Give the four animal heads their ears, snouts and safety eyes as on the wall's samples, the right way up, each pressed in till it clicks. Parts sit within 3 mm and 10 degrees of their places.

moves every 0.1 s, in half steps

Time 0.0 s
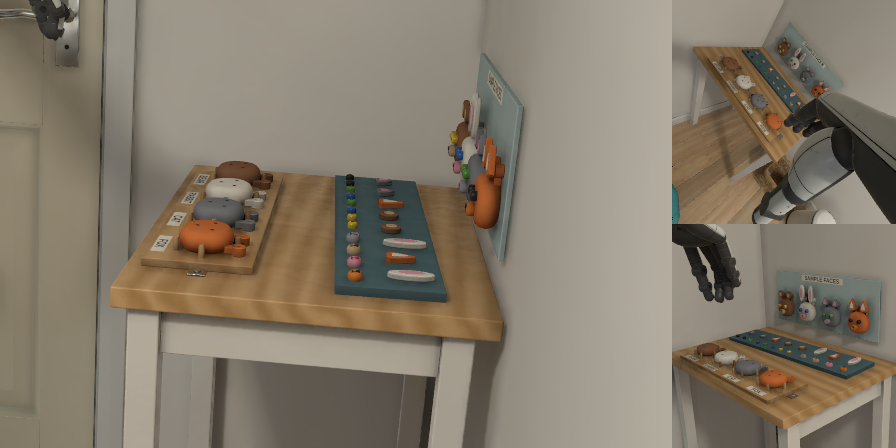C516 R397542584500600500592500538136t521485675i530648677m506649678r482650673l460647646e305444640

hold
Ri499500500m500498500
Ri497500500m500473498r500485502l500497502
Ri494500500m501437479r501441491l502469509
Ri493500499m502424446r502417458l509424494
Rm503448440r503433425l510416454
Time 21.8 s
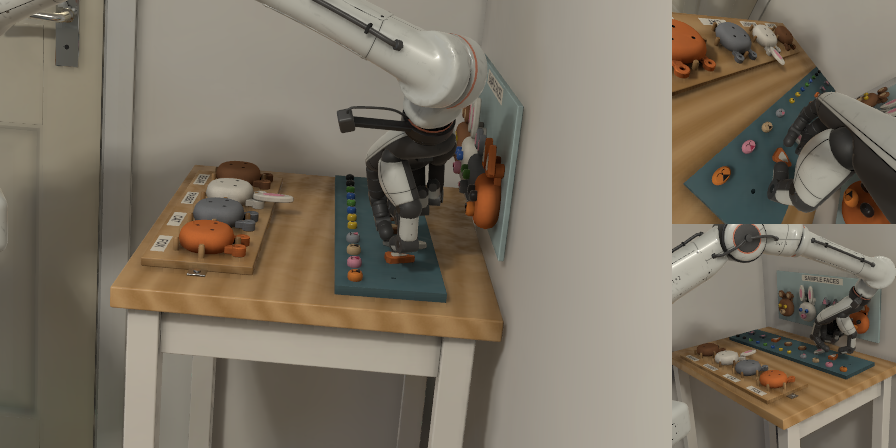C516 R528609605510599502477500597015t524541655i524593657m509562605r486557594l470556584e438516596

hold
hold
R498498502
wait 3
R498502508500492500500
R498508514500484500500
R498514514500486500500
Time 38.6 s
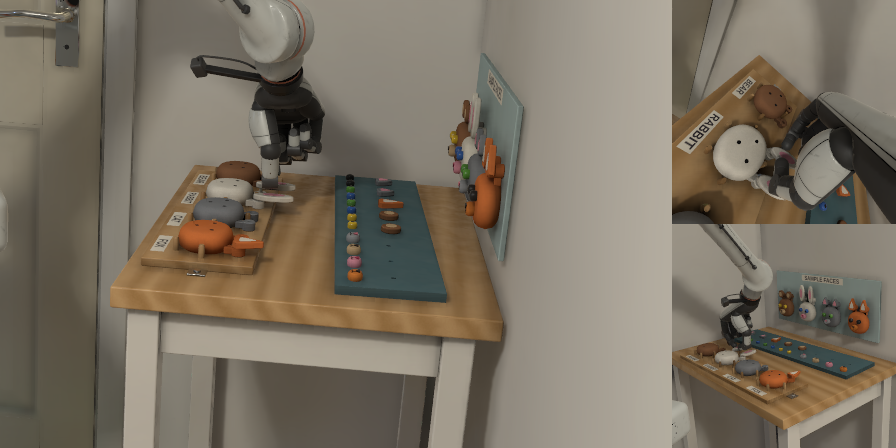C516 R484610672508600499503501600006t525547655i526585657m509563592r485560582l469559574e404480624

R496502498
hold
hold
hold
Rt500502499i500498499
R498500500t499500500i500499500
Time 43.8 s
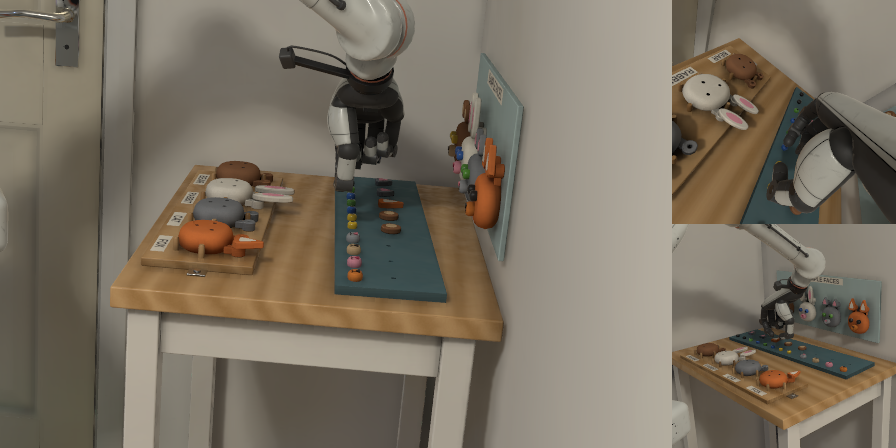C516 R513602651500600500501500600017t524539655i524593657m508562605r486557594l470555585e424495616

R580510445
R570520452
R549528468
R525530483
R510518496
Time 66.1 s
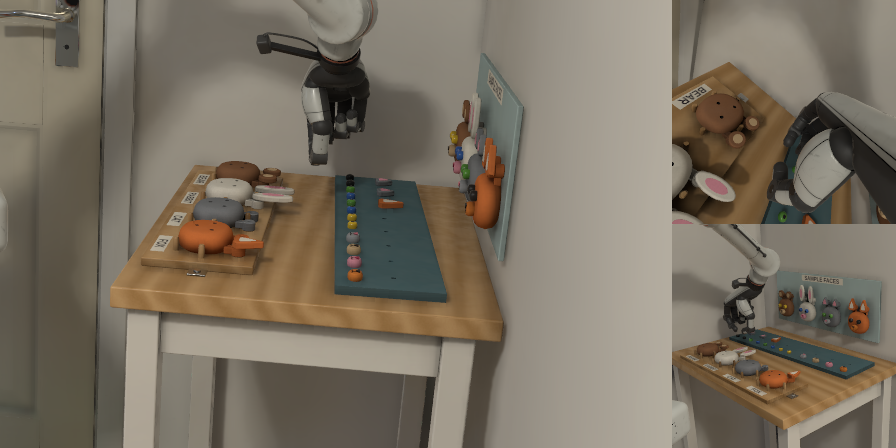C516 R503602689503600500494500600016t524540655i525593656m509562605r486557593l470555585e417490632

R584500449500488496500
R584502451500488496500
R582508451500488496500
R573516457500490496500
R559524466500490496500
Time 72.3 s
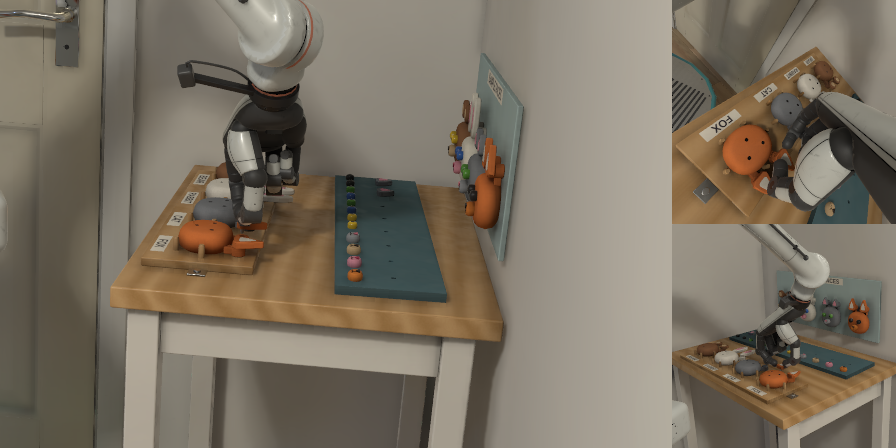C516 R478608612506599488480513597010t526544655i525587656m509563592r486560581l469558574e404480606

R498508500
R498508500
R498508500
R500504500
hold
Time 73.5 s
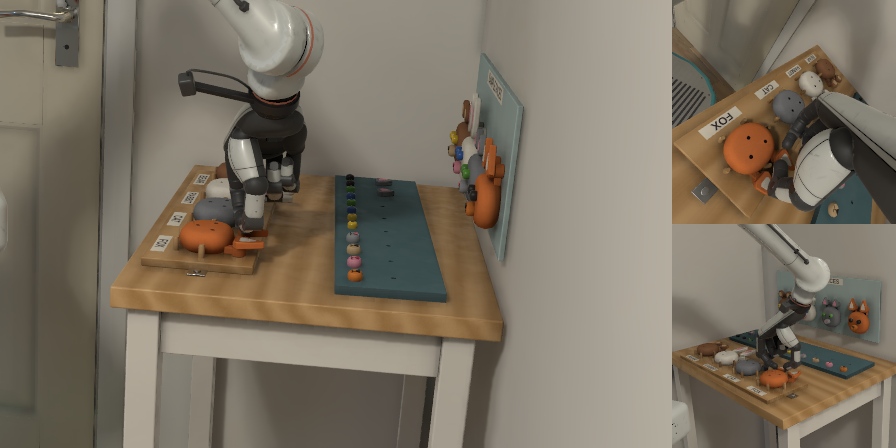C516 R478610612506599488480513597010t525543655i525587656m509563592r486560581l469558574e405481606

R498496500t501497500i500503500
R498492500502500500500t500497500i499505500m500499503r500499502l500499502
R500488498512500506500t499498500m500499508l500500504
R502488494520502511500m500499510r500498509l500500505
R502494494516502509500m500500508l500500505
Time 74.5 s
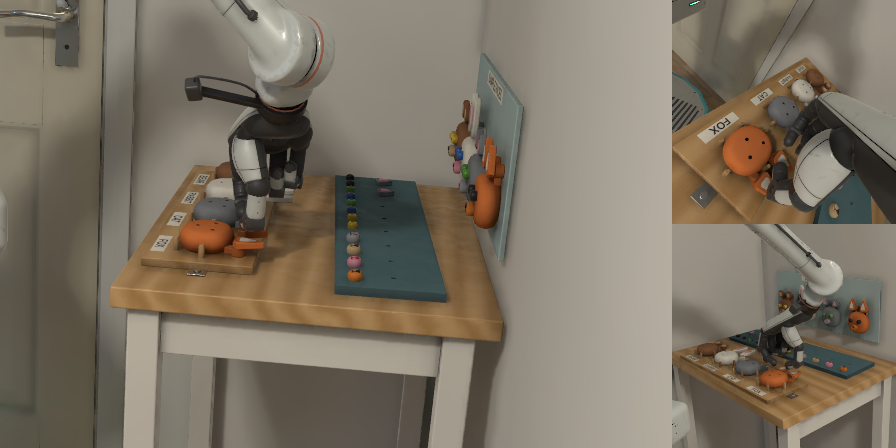C516 R478608612500600499480501598015t525541655i524593656m509562605r486557593l469557583e409484603

R500502498502504500500t500505500i501495500
Rt500506497i501494497m500500498r500500498l500500499
R498502500t500497500i500498500m499500500r499500500l500499500
R498506500t500500501i500496501
R498514500t500501502r500500501
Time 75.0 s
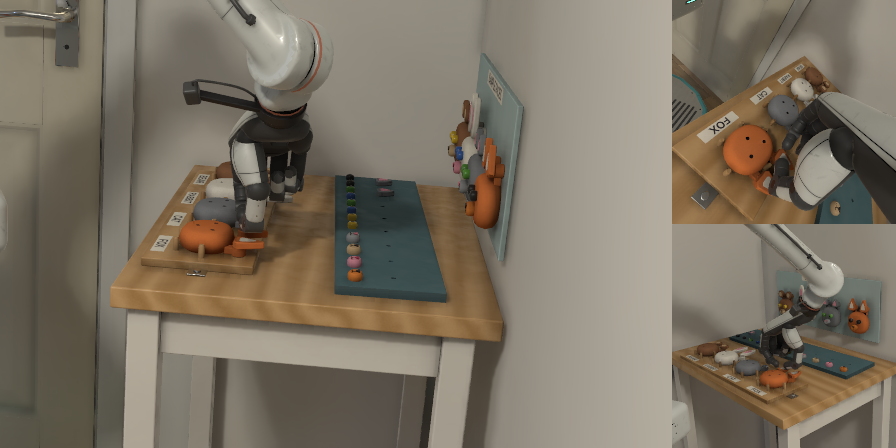C516 R479609612500600500482500598006t525546654i525585656m509561604r486556594l470555585e409484602

R498522500t500505500i500496500
R498530498t500505500
R498536496
R498540496
R498540496t500502502i500498503
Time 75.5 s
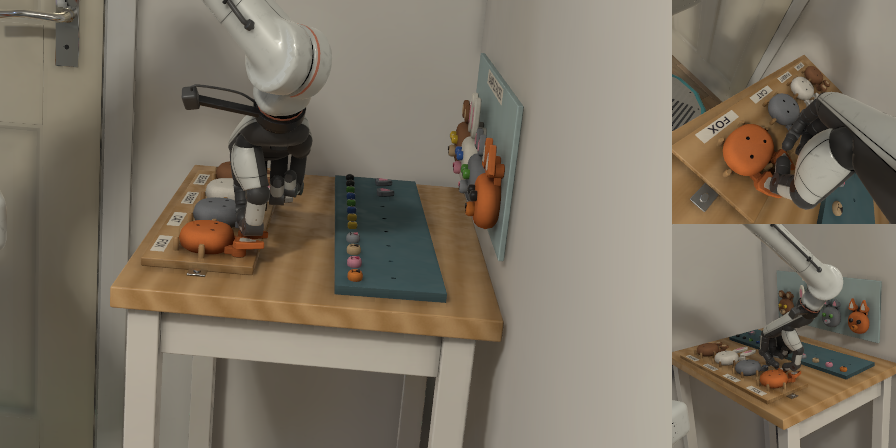C516 R479610612500600500483500599002t524549652i526584653m509562605r486557594l470555585e410485602

Rt500501502i500499503
hold
Rt500500501i499501502
R496534496t501505499i500495500m500500499r500501498l500501498
R496510496t501502501i500498502r500501499l500501499
R498484498500500500500t500496503i499504504m501500500
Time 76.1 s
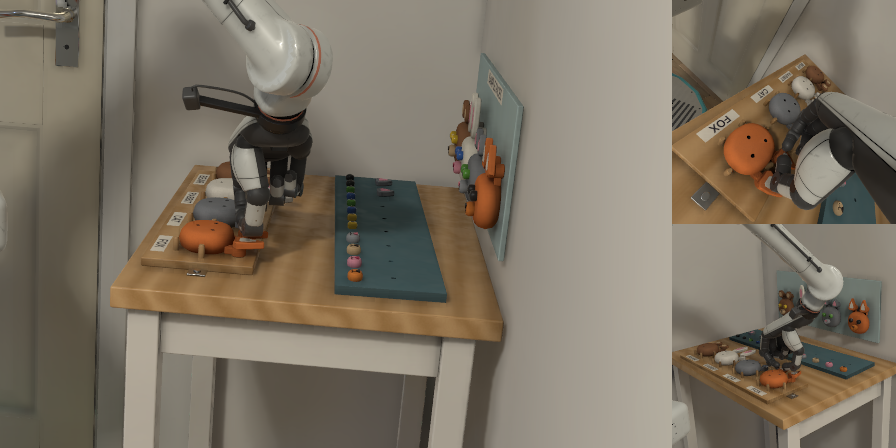C516 R479610612500600500482500598000t525551652i526582653m509561604r486557593l470556584e410485602

R502466506500508498500t500491503i498510504m500500502r500500501l501500501
R509458518500518496500t499491502
R521468543500520496500
R536480569500520496500
R547490582498522496500
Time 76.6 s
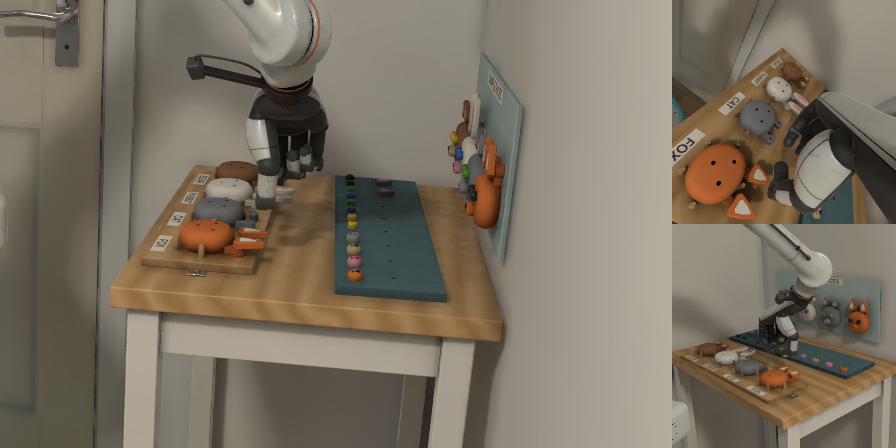C516 R485603623502600499499501600014t524541654i524592656m509561606r486557593l470556584e405481606

R553496590500522496500
R553498592500522494500
R551498592500522492500
R553496592502522492500
R553498590502520492500
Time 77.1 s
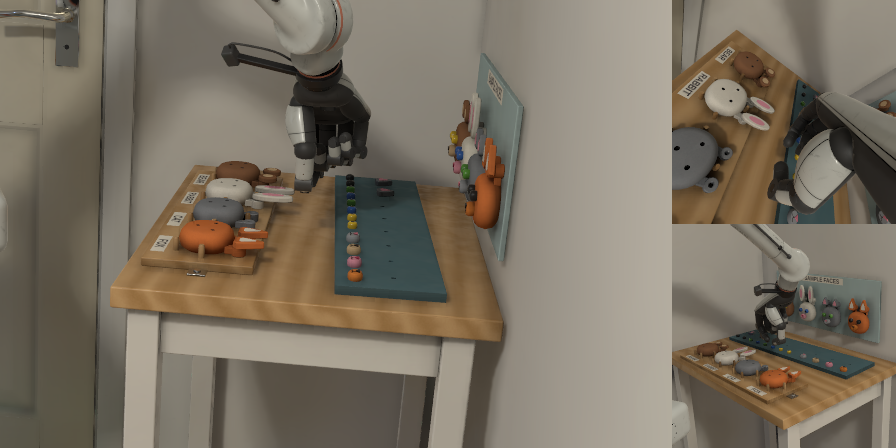C516 R500603648504600496520503598014t524541654i524592656m509561606r486557593l470556584e408482615

R551498590500520492500
R551498592500522492500
R553498594502522492500
R553498594502522492500
R553498592502520492500
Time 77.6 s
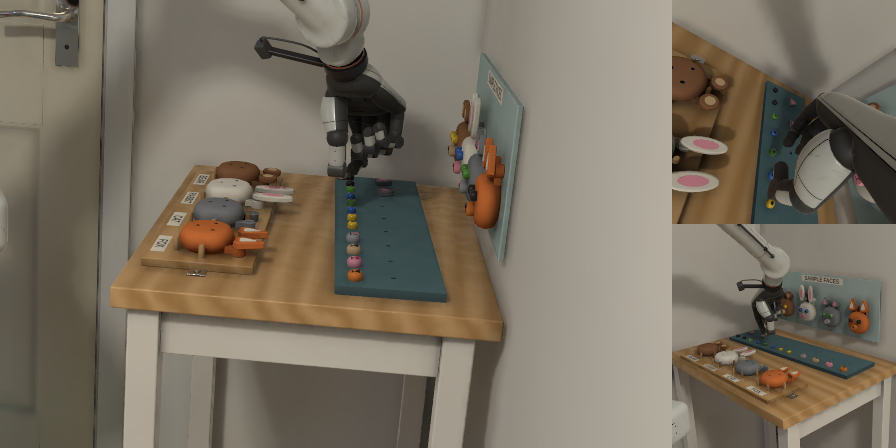C516 R515603673507600494539503592014t524541654i524592656m509561606r486557593l470556584e413486625

R553502592500520492500
R549510584500522492500
R545516577502522492500
R530524553502520492500
R515528530500518492500
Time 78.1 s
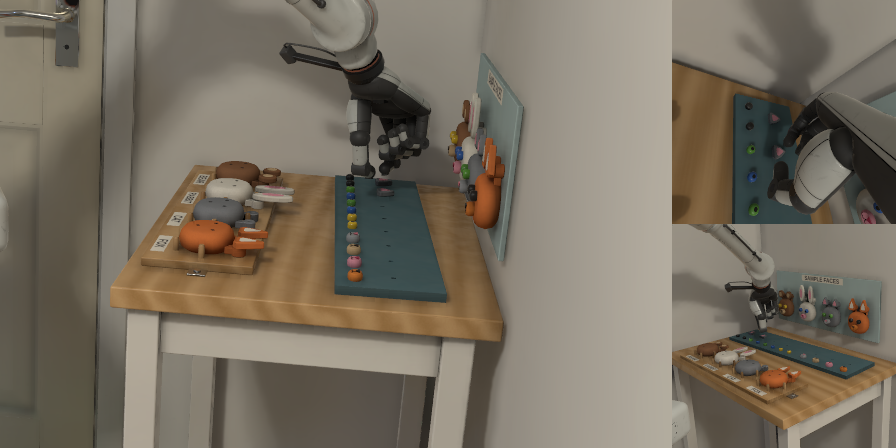C516 R526608692509599492557502582014t524541654i524592656m509561606r486557593l470556584e420494635

R506518512500512494500
R502504504
R500498500502500496500
hold
hold
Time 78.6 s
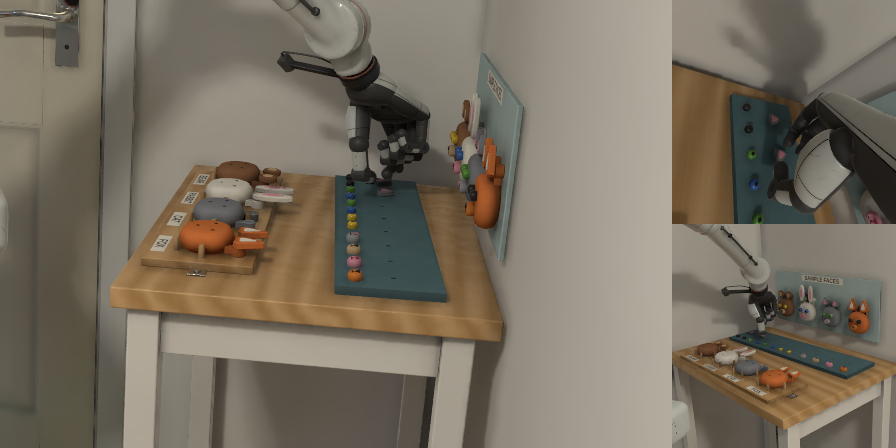C516 R527609693511599492560500580014t524541654i524592656m509561606r486557593l470556584e420494637

R504504500
R510508502500498500500
R510514502
R506516502500498500500
R502514500
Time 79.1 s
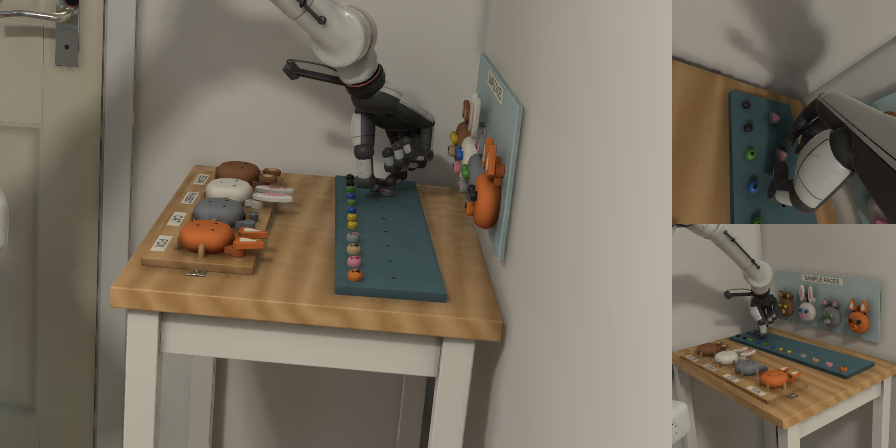C516 R529613694511599492558500581014t524541654i524592656m509561606r486557593l470556584e422497638

R500512498
R498508498
hold
hold
hold
R500496500
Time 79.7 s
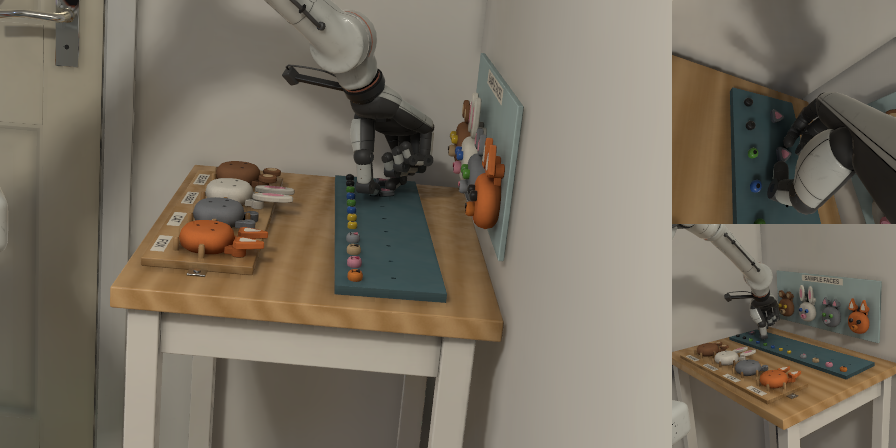C516 R529614694511599492558500581014t524541654i524592656m509561606r486557593l470556584e423498638

R500494500
R500496500
hold
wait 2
Rt500506500i500497500
Rt500508500i500495500
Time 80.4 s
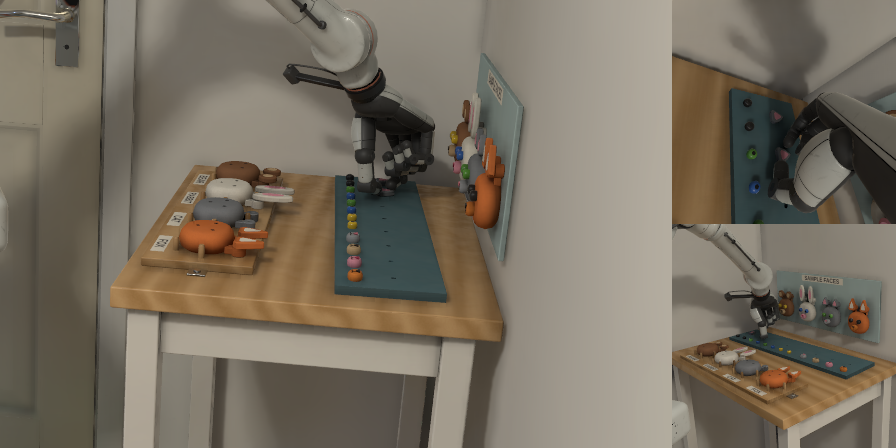C516 R529614694511599492558500581010t524544654i525591657m509561606r486557593l470556584e423498638

hold
Rt501498500i501495500
Ri500499499
Rt501501498i501497498m500501497r500500498l500500498
Rm500499495r500500496l500500496
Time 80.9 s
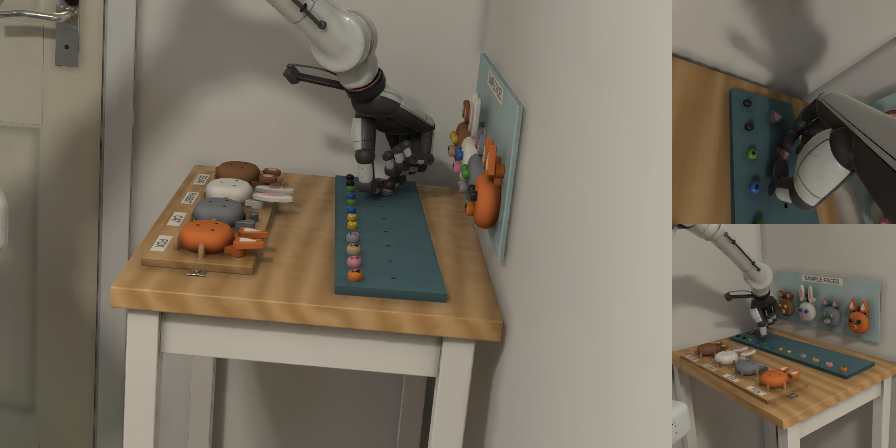C516 R529614694511599492558500581008t525545654i525587656m509562604r486557592l470556583e423498638

R498496500t500504499i500497499m500500495r500500496
R498494500m500500495r500500496l501501496
R498488498m500500495r500500496l501501497
R500482498i501496499m500500496r500500496l501501497
R500474498m500500496r499501496l500501497
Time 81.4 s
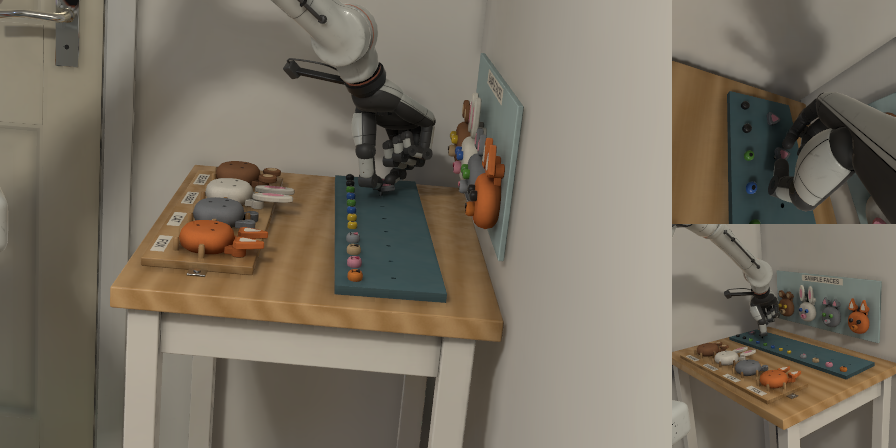C516 R529611694511599492558500581008t525545654i525587656m509561596r486557586l470557577e422497638

R498470496m500501497l500501497
R490464486
R479462475498502502500m500502498r500502498l500501498
R462468453
R450478434498502502500
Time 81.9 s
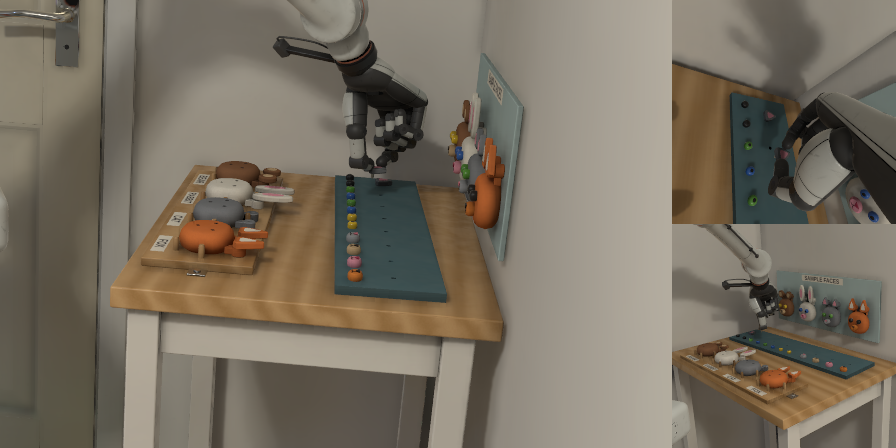C516 R523603686511599491559501581009t525545654i525587657m509564592r486559582l469559574e416490634

R441488424
R437494420498502504500
R437500418
R437500418496500504500
R437500420
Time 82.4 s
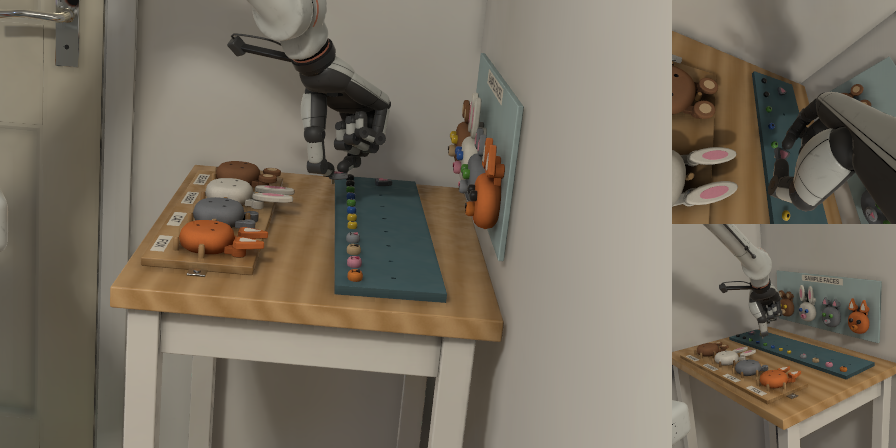C516 R507602665510599490560502580009t525545654i525587657m509564592r486559582l469559574e403479625

R437500420496502504500
R435502418
R435500418
R437500420496502504500
R437502420
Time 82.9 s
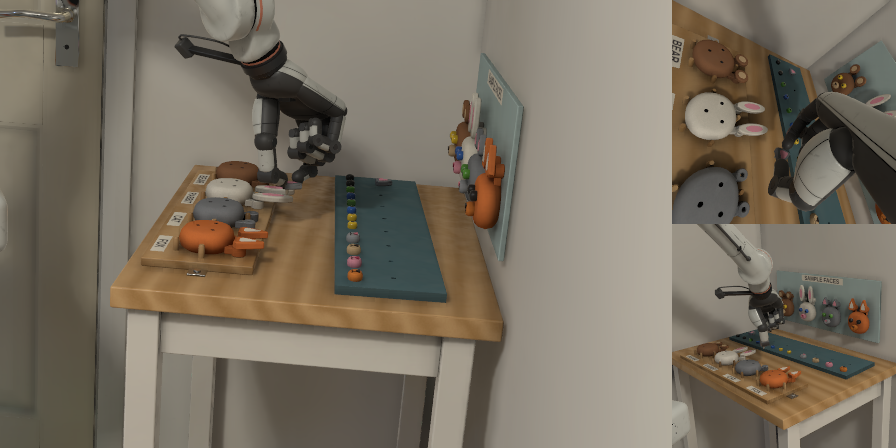C516 R490602643509599488562504579009t525545654i525587657m509564592r486559582l469559574e388473618

R441508426
R448512434496502504500
R462518451
R477520469
R487514484
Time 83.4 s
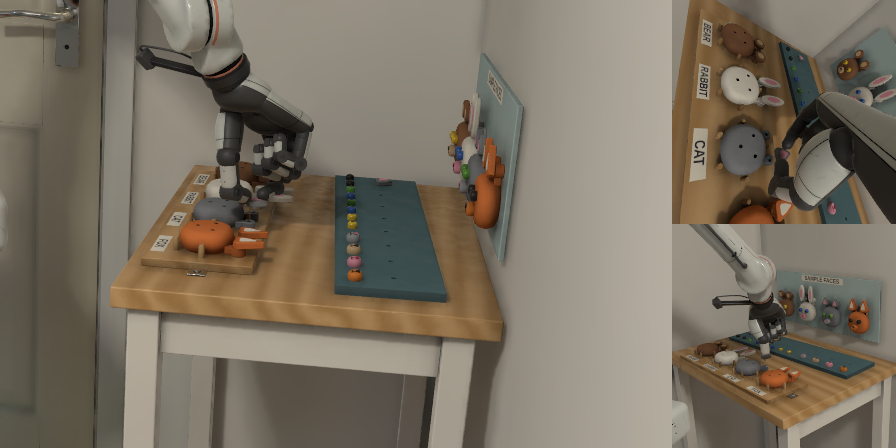C516 R480606630507599487562506578009t525545654i525587657m509564592r486559582l469559574e381471614

hold
hold
hold
R500500496506504498500
R498502494514508496500
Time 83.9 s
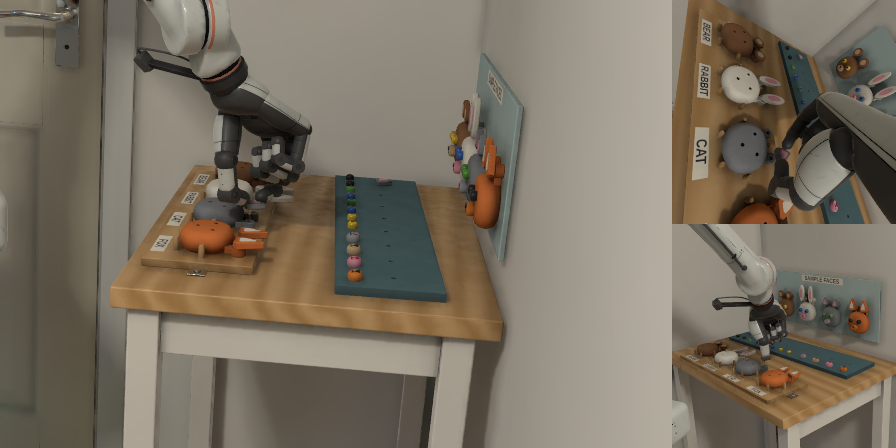C516 R480606629508599489564503577009t525545654i525587657m509564592r486559582l469559574e382471614

R498506496
R500508498504502500500
R500510500
R498508500
R498508500
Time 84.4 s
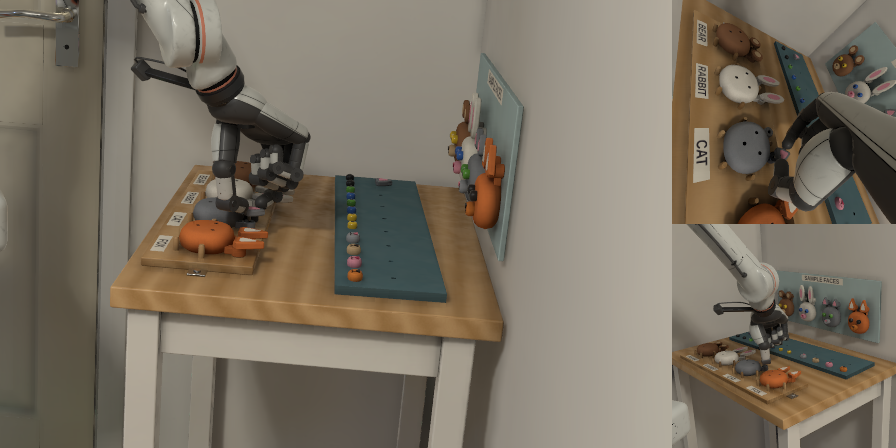C516 R480608629508599493565500576009t525545654i525587657m509564592r486559582l469559574e383472613

R498508500
hold
hold
hold
R500500500t500502499i500498499
R500502500t500501500i500499500
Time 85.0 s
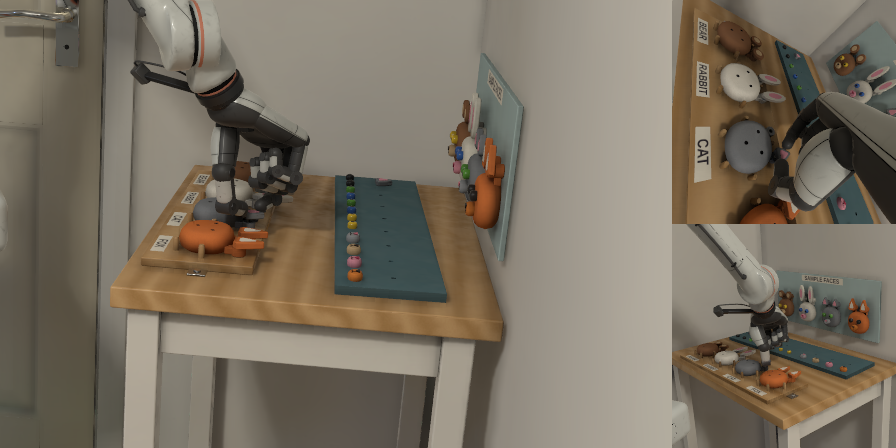C516 R480609629508599493565500576009t525545654i525587657m509564592r486559582l469559574e384472613

Rt500499500i500501500
Rt500498500i500502500
R498496500t500497500i500503500
R500492500502500500500t500496500i499505500m500499505r500499503l500499502
R502490498508496508500m500499508l501496504
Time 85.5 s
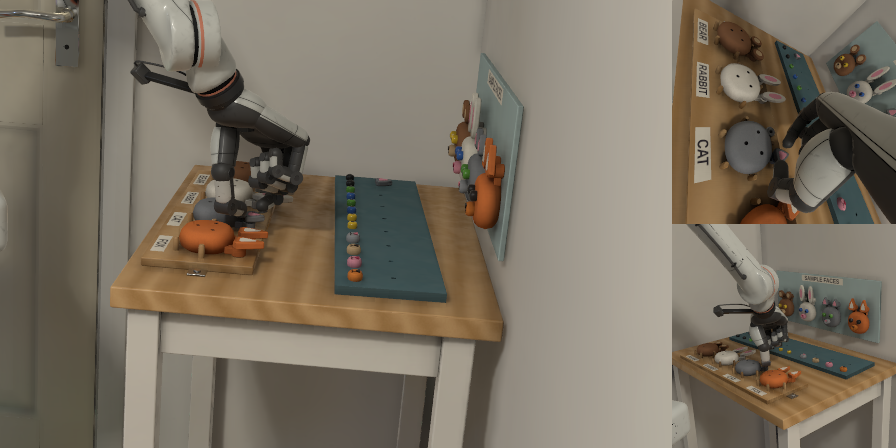C516 R480609630508599493565500576013t524542654i525590657m509563593r486559583l469559574e384472613

R504492496513492518500m500500508r500498509l501497505
R502496496510494514500m500499507r500499507l500499503
Rm500500503r500500506l500500502
Rm500500503r500500503l501500502
Rm500500503l501500502
